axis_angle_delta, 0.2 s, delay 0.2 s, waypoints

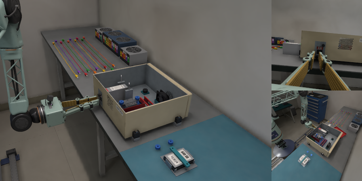R 602 525 844, 100 0 -1, 0 -100 -5, 19. Base. Camera 283 -414 1512, 44 73 -52, 87 -49 5

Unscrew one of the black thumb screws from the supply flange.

position: 0.2 -0.7 -0.2; rotation: 1.00 0.00 -0.01 37.0
base: 0.0 0.0 0.0
